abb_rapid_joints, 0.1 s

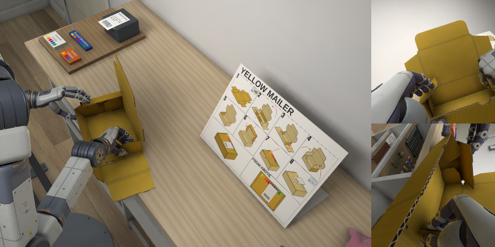R joints -22 22 -32 115 -1 -34 -42, 354 -83 885, 57 -18 -80, 33 95 2, 0, tips 14 34 124, 21 47 125, 5 45 125, -12 45 121, -27 48 109. L joints -38 34 -26 110 30 22 0, 297 120 935, 52 -52 -67, -74 11 -66, 64, tips 17 -18 125, 21 -97 125, 4 -97 125, -13 -97 122, -28 -96 107. Torso joints 899. Base. Camera 72 -798 1907, 38 51 -77, 80 -60 0
T_ROB_R: MoveAbsJ [-21.6,22.1,-32.4,115.0,-0.5,-34.1,-42.1], vmax, fine, tool0;
T_ROB_R: g_MoveTo 0.0;
T_ROB_R: Set_thumb [13.8,34.4,123.6];
T_ROB_R: Set_index [21.3,46.8,124.5];
T_ROB_R: Set_middle [4.5,45.2,124.6];
T_ROB_R: Set_ring [-11.8,44.5,120.9];
T_ROB_R: Set_little [-26.9,47.7,108.9];
T_ROB_L: MoveAbsJ [-38.1,34.3,-26.1,110.2,30.4,22.1,-0.1], vmax, fine, tool0;
T_ROB_L: g_MoveTo 64.0;
T_ROB_L: Set_thumb [17.3,-18.1,124.9];
T_ROB_L: Set_index [21.4,-97.2,125.1];
T_ROB_L: Set_middle [3.9,-97.1,125.1];
T_ROB_L: Set_ring [-12.8,-97.2,122.1];
T_ROB_L: Set_little [-27.7,-96.2,106.5];
Set_torso [898.7];
Set_base [0.0,0.0,0.0];

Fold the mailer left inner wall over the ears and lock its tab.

T_ROB_R: MoveAbsJ [-21.4,21.9,-32.5,113.4,-0.6,-32.8,-42.1], vmax, fine, tool0;
T_ROB_R: Set_thumb [16.8,71.5,105.0];
T_ROB_R: Set_index [17.3,23.8,111.5];
T_ROB_R: Set_middle [5.5,32.3,115.5];
T_ROB_R: Set_ring [-10.9,42.0,119.6];
T_ROB_R: Set_little [-27.1,47.8,108.9];
T_ROB_L: MoveAbsJ [-38.0,34.3,-26.1,110.2,30.4,21.9,-0.1], vmax, fine, tool0;
T_ROB_L: g_MoveTo 61.7;
T_ROB_L: Set_thumb [17.5,-20.5,124.9];
T_ROB_L: Set_index [21.5,-97.0,125.3];
T_ROB_L: Set_ring [-12.7,-97.3,122.1];
T_ROB_L: Set_little [-28.0,-97.8,106.3];
Set_base [0.0,0.1,0.0];
